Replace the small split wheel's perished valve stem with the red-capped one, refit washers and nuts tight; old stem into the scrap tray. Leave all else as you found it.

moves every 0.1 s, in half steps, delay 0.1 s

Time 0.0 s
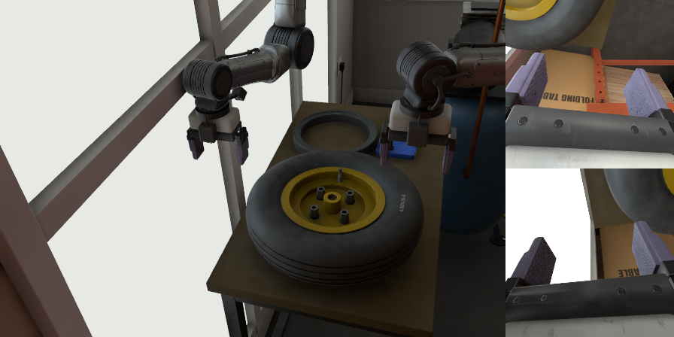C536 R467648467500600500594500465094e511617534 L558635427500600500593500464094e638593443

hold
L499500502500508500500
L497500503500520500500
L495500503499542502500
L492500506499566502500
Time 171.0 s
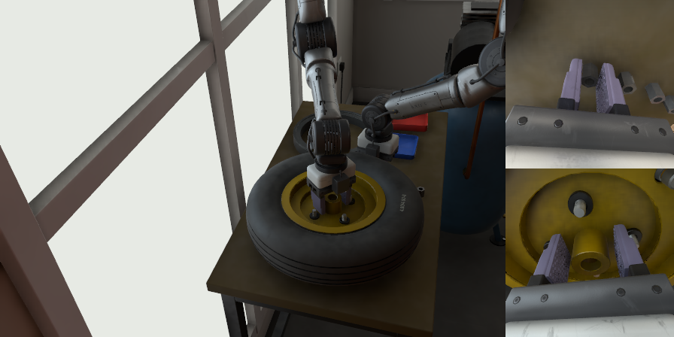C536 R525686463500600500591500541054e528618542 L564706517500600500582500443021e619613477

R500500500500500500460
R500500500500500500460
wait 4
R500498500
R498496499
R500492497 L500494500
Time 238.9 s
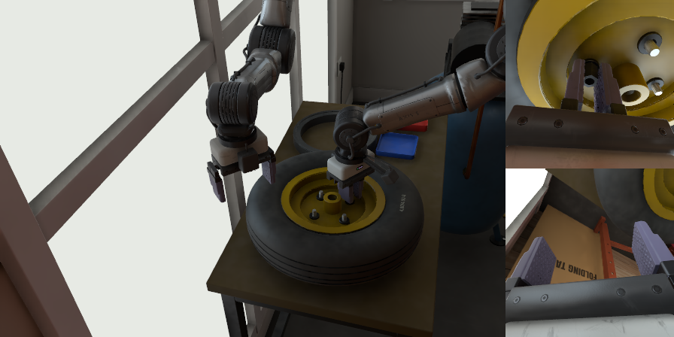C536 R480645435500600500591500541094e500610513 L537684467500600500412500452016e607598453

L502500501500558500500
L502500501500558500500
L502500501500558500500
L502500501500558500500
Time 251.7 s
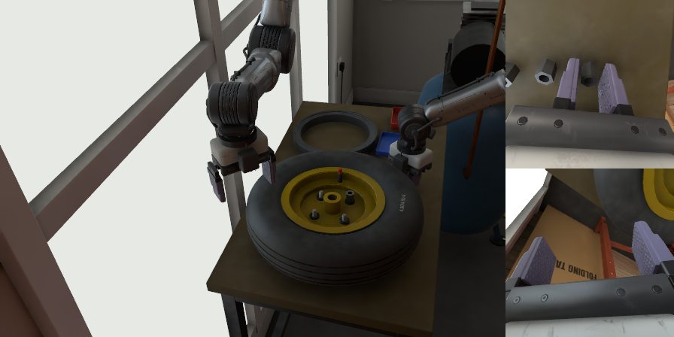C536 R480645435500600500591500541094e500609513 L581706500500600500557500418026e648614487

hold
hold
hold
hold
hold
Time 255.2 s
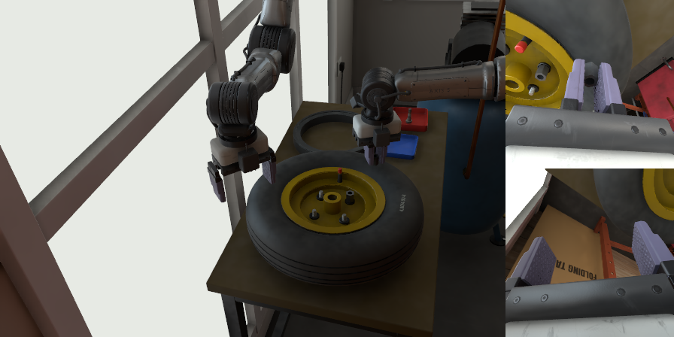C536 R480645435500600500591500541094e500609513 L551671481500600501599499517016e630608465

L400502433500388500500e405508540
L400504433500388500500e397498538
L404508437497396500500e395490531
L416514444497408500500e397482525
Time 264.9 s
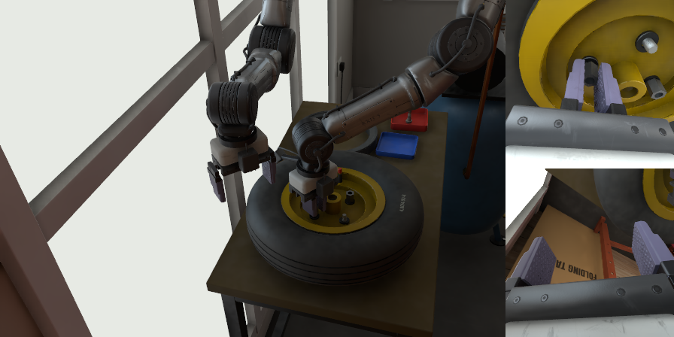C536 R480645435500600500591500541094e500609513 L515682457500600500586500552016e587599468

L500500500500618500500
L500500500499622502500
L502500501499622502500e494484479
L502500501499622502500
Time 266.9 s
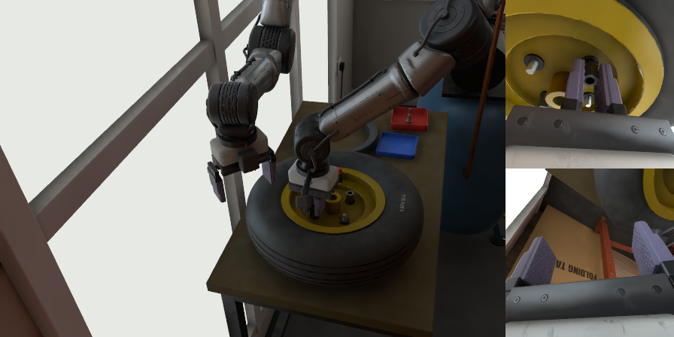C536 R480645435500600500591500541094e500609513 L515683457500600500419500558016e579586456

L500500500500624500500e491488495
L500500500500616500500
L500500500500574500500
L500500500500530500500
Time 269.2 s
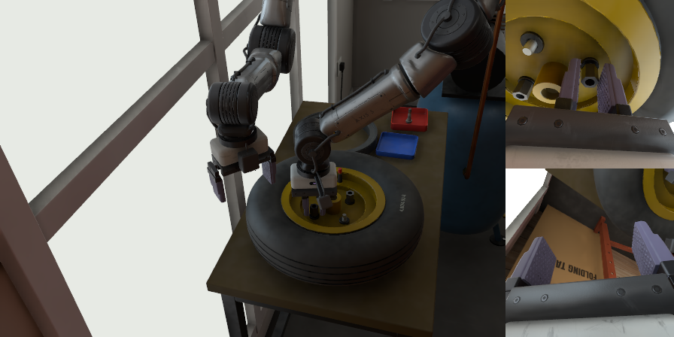C536 R480645435500600500591500541094e500609513 L515683456500600500400500498024e580587457

L499502504500378500500e505510507
L499500502500376500500
L498498499500376500500
L497500500500378500500
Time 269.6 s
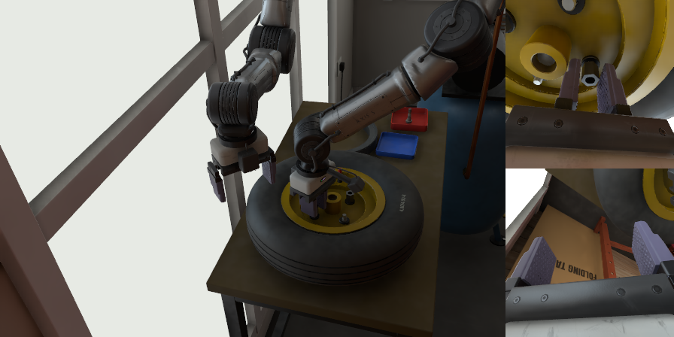C536 R480645435500600500591500541094e500609513 L515682457500600500438500422024e582589458

L497502500500378500500
L497500497500378500500e504508511
L501500496500376500500
L501500496500378500500
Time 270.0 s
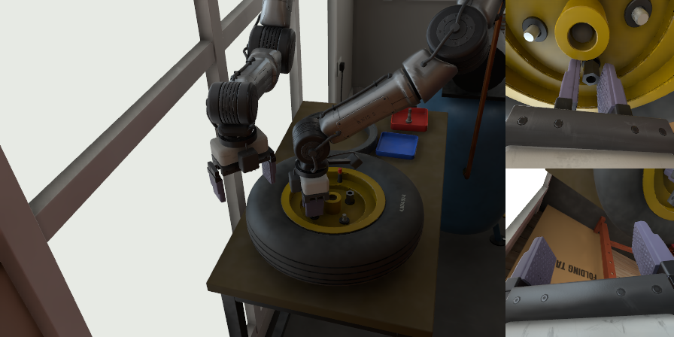C536 R480645435500600500591500541094e500609513 L514683457500600500519500402024e583592461

L503502500500378500500
L503500500500376500500e508512509
L503500500500376500500
L501500498500378500500
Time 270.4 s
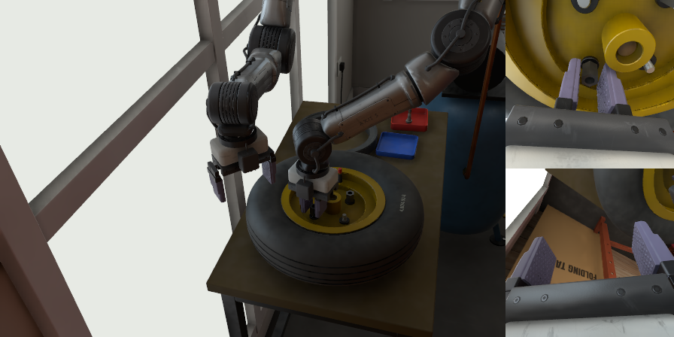C536 R480645435500600500591500541094e500609513 L515683456500600500588500452024e585595463

L502500504500378500500
L502500504500378500500e508514515
L500500503500386500476
L500500500500424500500
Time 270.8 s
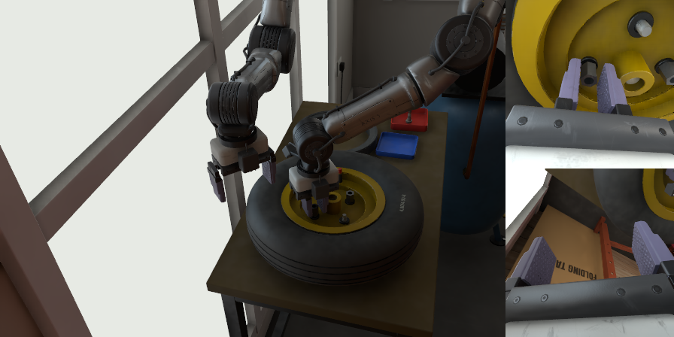C536 R480645435500600500591500541094e500609513 L515683457500600500593500535024e587598466

hold
hold
hold
hold
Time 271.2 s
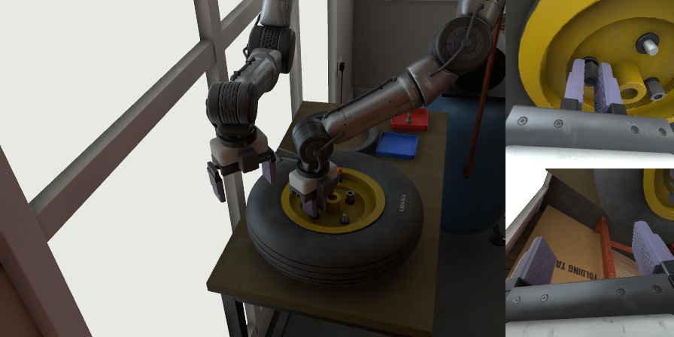C536 R480645435500600500591500541094e500609513 L515683457500600500583500556016e587599468

L500500500500508500500
L500500500500548500500
L500500500500594500500
L500500500500618500500e495484478
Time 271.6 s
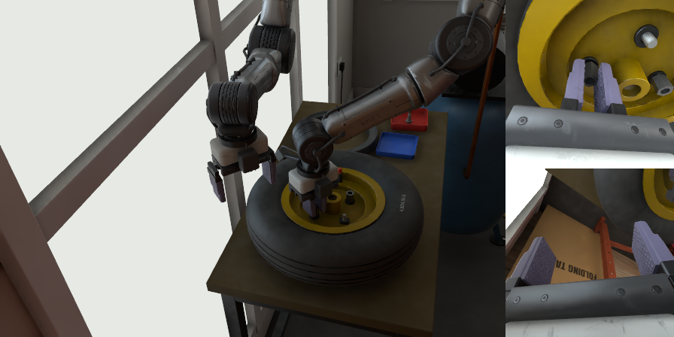C536 R480645435500600500591500541094e500609513 L515683457500600500593500536016e587599468

L500500500500622500500
L502500501500622500500
L502500501499622502500
L502500501500622500500e491482482
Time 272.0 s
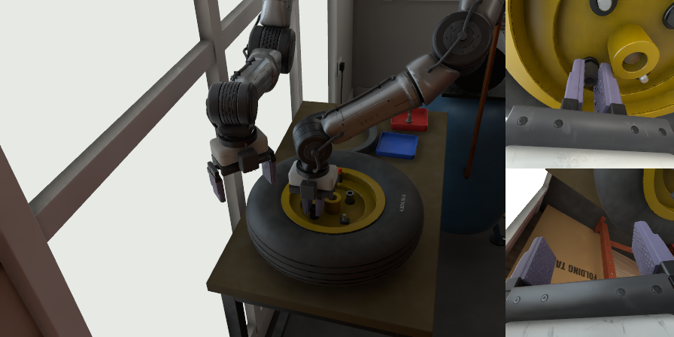C536 R480645435500600500591500541094e500610513 L515683457500600500588500453016e585596464

L502500501500624500500
L502500501500624500500
L502500501500624500500
L502500501500622500500
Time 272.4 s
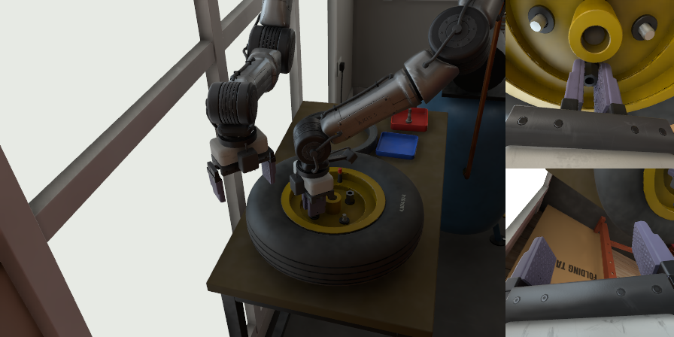C536 R479645435500600500591500541094e500609513 L515683457500600500520500402016e584593461

L502500501502622501500e492484485
L502500501502622501500
L502500501500624500500
L500500500500624500500
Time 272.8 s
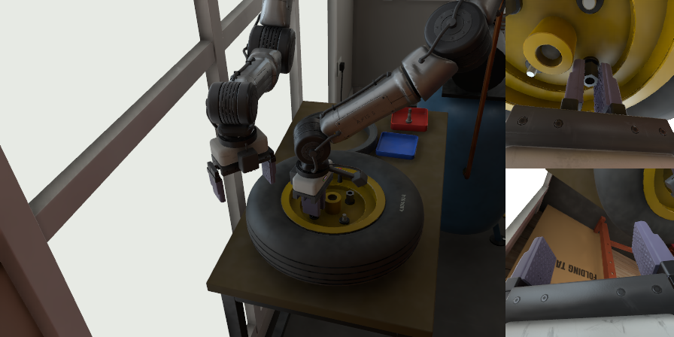C536 R480645435500600500591500541094e500609513 L515683457500600500438500421016e582590459

L500500500502622501500
L500500500500622500500e491486492
L500500500500624500500
L500500500500624500500
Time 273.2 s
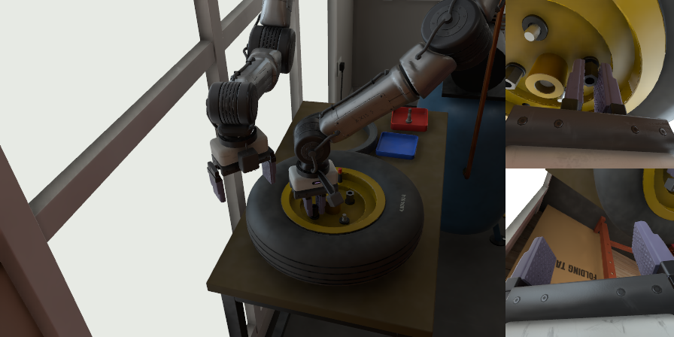C536 R480645435500600500591500541094e500609513 L515683457500600500400500497016e580588457

L500500500500622500500
L500500500500622500500e490488494
L500500500500624500500
L500500500500624500500
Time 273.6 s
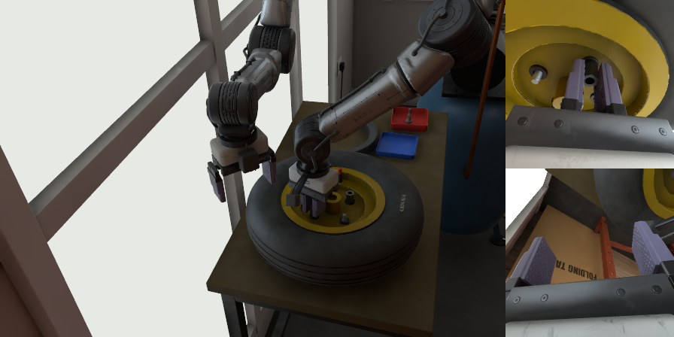C536 R480645435500600500591500541094e500609513 L515683457500600500433500575016e579586456

L500500500500614500500
L500500500500574500500
L500500500500530500500
hold
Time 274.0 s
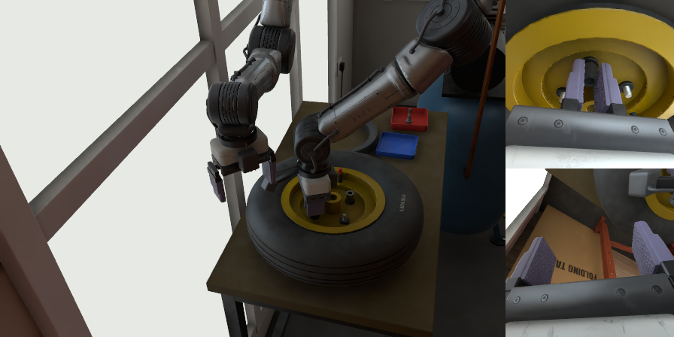C536 R480645435500600500591500541094e500609513 L515683457500600500493500600016e578584456

hold
hold
L500500500500500500510
L500500500500500500508
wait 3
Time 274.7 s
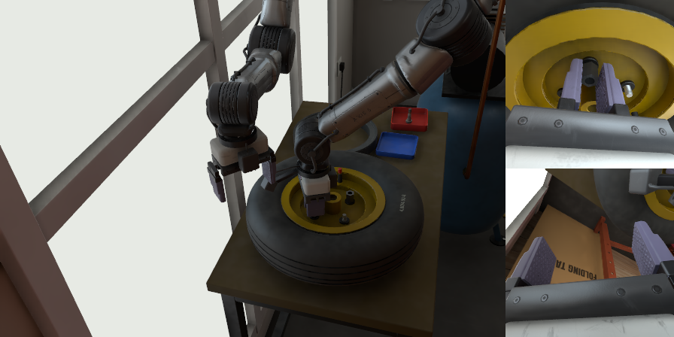C536 R480645435500600500591500541094e500609513 L515683457500600500493500600024e578584456

hold
L500500500500492500500
L498500499500452500500e496498502
L498500499500408500500
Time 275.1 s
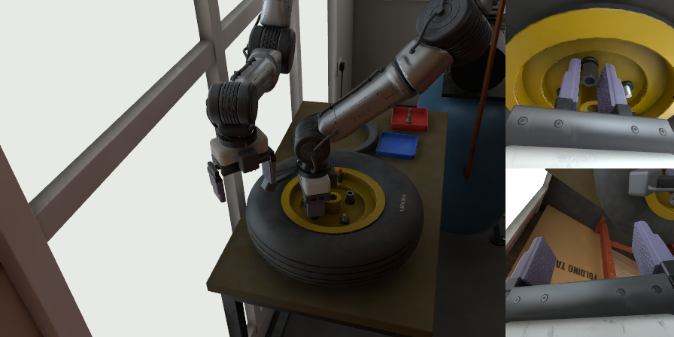C536 R480645435500600500591500541094e500609513 L515683457500600500488500599024e578584456

L497500497500382500500
L500500497500378500500
L501500498500378500500e506506502
L503500500500378500500
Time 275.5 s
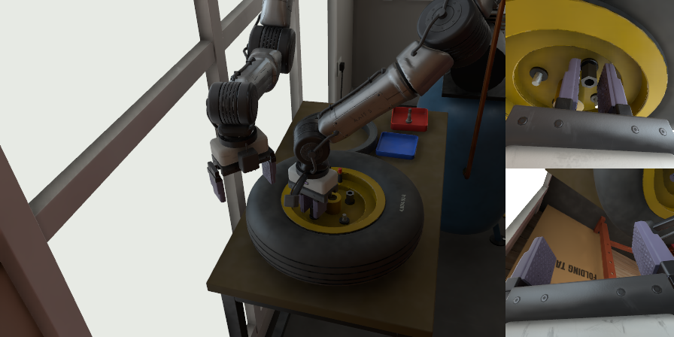C536 R480645435500600500591500541094e500609513 L515683456500600500420500560024e579586457

L502500501500376500500
L502500504500376500500
L500500503500376500500e507510504
L499500504500378500500
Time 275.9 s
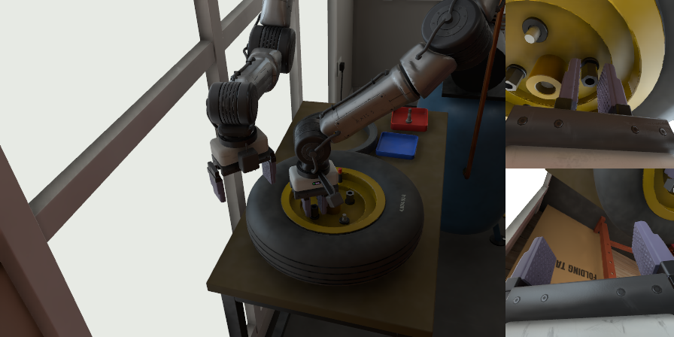C536 R480645435500600500591500541094e500609513 L515683457500600500403500476024e580588457

L496500502500378500500
L496500502500376500500e505510510
L498500499500376500500
L498500499500378500500
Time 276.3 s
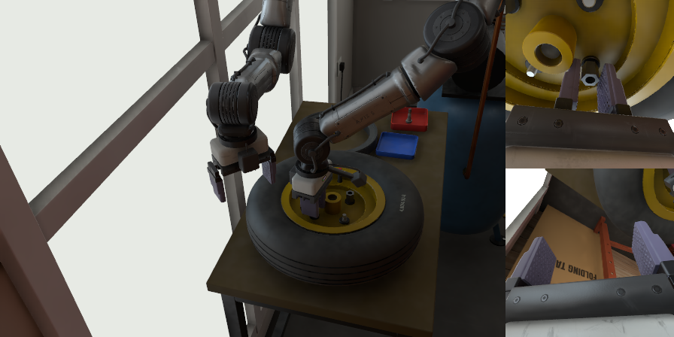C536 R480645435500600500591500541094e500609513 L514683457500600500456500410024e582590459

L500500497500378500500
L500502497500378500500e504508511
L501500496500376500500
L503500497500376500500
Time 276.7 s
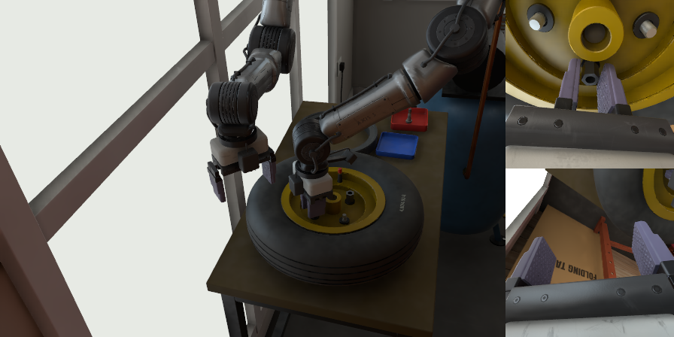C536 R480645435500600500591500541094e500610513 L514683457500600500540500408024e583592461

L503500500500376500500
L503500500500378500500e509512511
L502500501500378500500
L502500501500378500500
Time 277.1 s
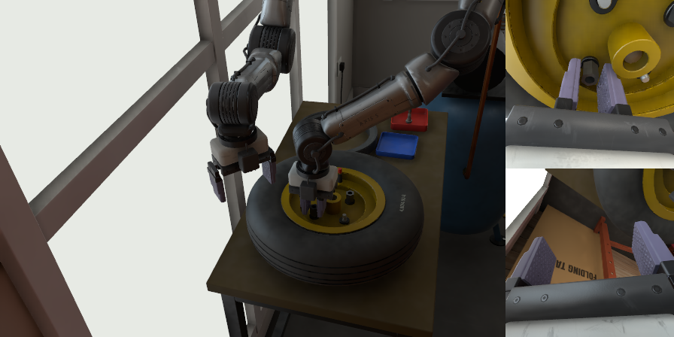C536 R480645435500600500591500541094e500609513 L515683456500600500596500472024e585595464

L502502504500378500500e508514515
L500500503500386500476
L499500502500426500500
L499500502500470500500
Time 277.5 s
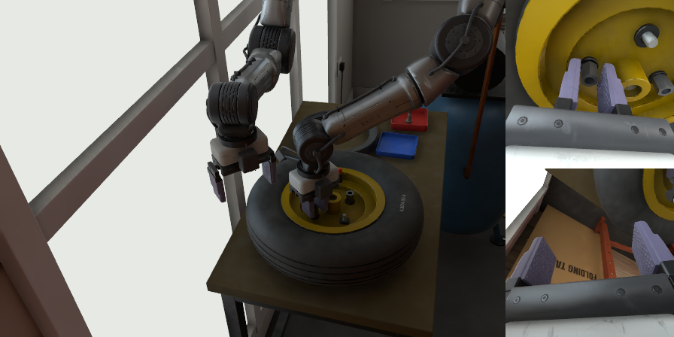C536 R480645435500600500591500541094e500609513 L515683457500600500586500551024e586598467

L500500500
hold
hold
L500500500500508500500
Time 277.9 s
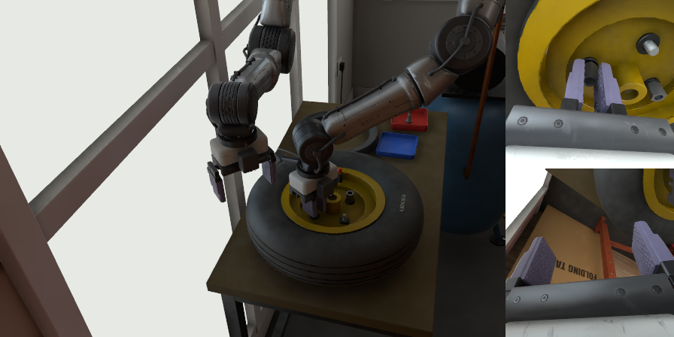C536 R480645435500600500591500541094e500609513 L515683457500600500583500556016e586598467

L500500500500548500500
L500500500500592500500
L500500500500618500500e496486480
L502500501499622502500
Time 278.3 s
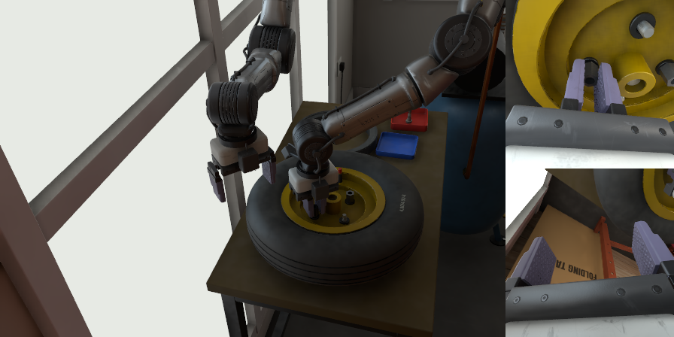C536 R480645435500600500591500541094e500609513 L515683457500600500599500516016e586597466

L502500501499622502500
L502500501500624500500e493484484
L502500501500624500500
L502500501500624500500
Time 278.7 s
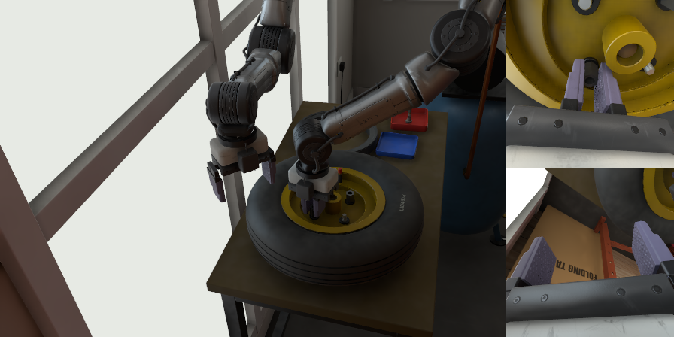C536 R480645435500600500591500541094e500610513 L515683457500600500576500434016e585595463

L502500501500622500500
L502500501502622501500e492484485
L502500501502622501500
L502500501500624500500
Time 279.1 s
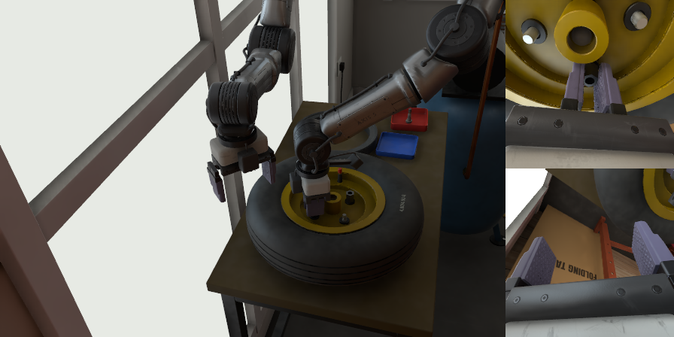C536 R480645435500600500591500541094e500609513 L515683457500600500499500400016e583592460

L502500501500624500500
L503500500500622500500e492486488
L503500500500622500500
L501500498500622500500
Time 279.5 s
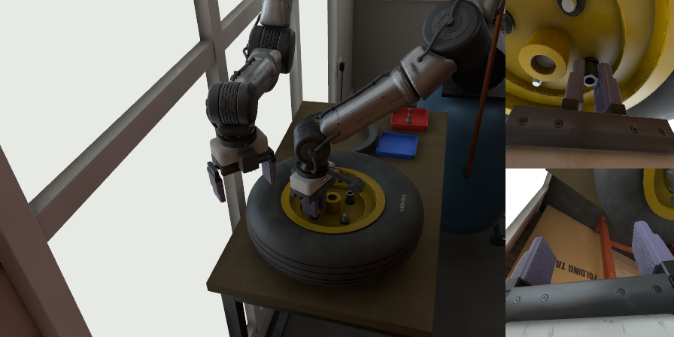C536 R479645435500600500591500541094e500609513 L515683457500600500423500437016e581589458

L500500500500624500500
L500500500500624500500
L500500500500622500500e491486492
L500500500500622500500
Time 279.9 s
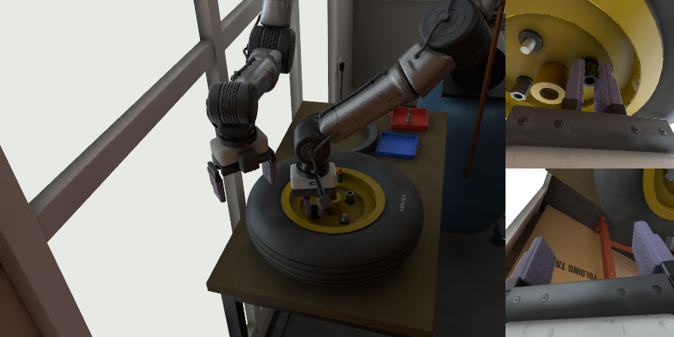C536 R480645435500600500591500541094e500609513 L515683457500600500402500519016e580587457

L500500500500624500500
L500500500500624500500
L500500500500622500500
L500500500500614500500e491488498
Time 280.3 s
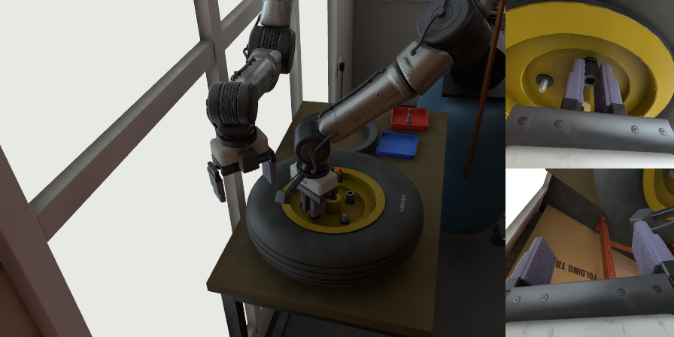C536 R480645435500600500591500541094e500610513 L515683457500600500451500587016e578585456

L500500500500574500500
L500500500500530500500
hold
hold
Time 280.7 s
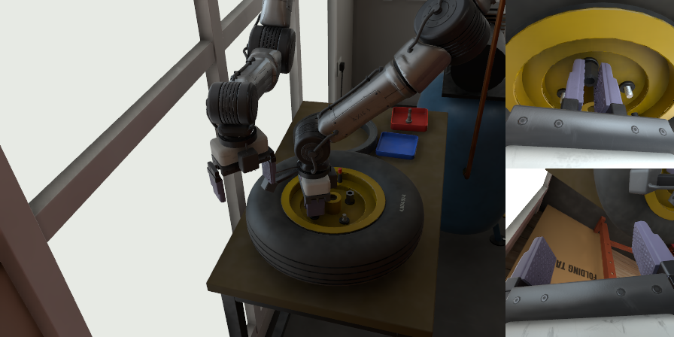C536 R480645435500600500591500541094e500609513 L515683457500600500493500600016e577584456

hold
L500500500500500500510
L500500500500500500508
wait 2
L500500500500492500500
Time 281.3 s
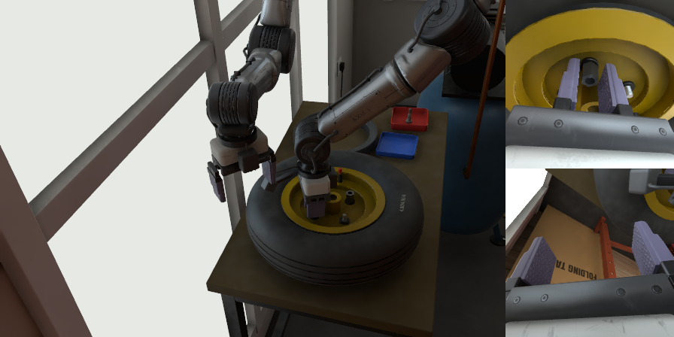C536 R480645435500600500591500541094e500609513 L515683457500600500493500600024e577584456

L498500499500452500500
L497500497500408500500
L498500499500384500500e502506504
L500500497500378500500
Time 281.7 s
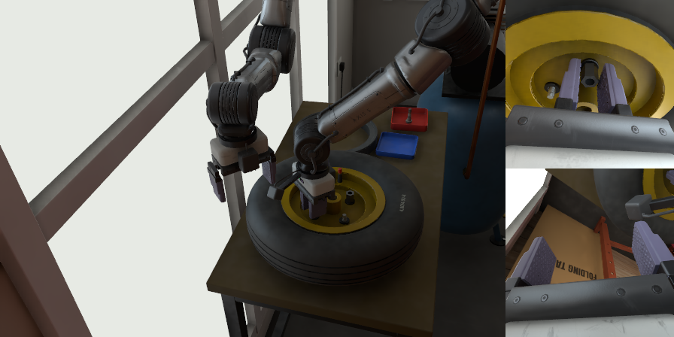C536 R480645435500600500591500541094e500609513 L515683457500600500452500588024e578585456

L500500497500376500500
L503500500500376500500
L503500503500378500500e508508499
L502500501500378500500
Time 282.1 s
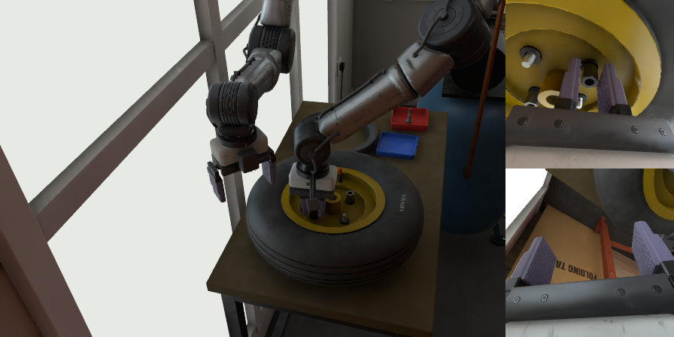C536 R480645435500600500591500541094e500609513 L515683457500600500402500520024e579587457

L500500503500378500500
L499500504500376500500
L499500504500376500500e503508508
L496500502500378500500
